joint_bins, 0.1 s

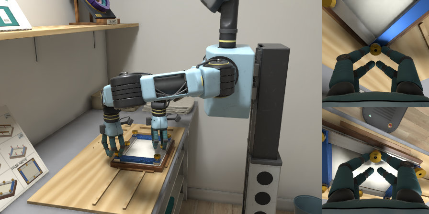R joints 50 19 -78 117 -126 103 157, 308 2 887, 0 0 -100, -37 93 1, 21, tips 18 -18 131, 19 19 131, -19 12 129, -19 -11 129. L joints 88 35 -106 98 -94 73 -159, 464 123 892, -1 0 -100, -73 68 1, 21, tips 19 19 131, 19 -18 130, -19 -8 127, -19 9 127. Torso joints 735. Base. Camera 56 1143 1403, 20 -94 -29, -98 -21 0

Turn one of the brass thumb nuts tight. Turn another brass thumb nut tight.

128 128 128 128 128 128 127 13 128 126 129 128 131 129 128 129 128 128 127 128 128 128 128 129 127 128 130 14 128 130 128 128 125 129 128 128 128 128 128 128 128 128 128 128
